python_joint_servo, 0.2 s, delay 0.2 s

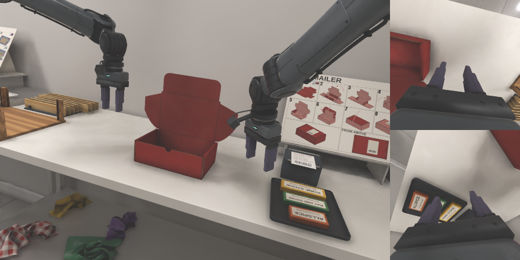R joints -47 35 -21 113 7 -53 78, 134 -293 113, 18 -9 -98, 69 72 6, 68. L joints -11 49 -43 119 -59 -61 113, 168 224 170, 0 0 -100, 1 100 0, 43. Torso joints 760. Base. Camera -574 -298 398, 91 27 -31, 31 -94 11
right.servo_j([-0.812, 0.608, -0.358, 1.969, 0.115, -0.919, 1.368])
right.gripper.move(0.068)
left.servo_j([-0.189, 0.851, -0.748, 2.079, -1.034, -1.071, 1.981])
left.gripper.move(0.043)
torso.move(0.760)
base.move(0.000, 0.000, 0.000)

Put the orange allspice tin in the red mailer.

right.servo_j([-0.946, 0.469, 0.174, 1.879, -0.530, -0.806, 1.976])
left.servo_j([-0.182, 0.842, -0.750, 2.071, -1.047, -1.073, 1.989])
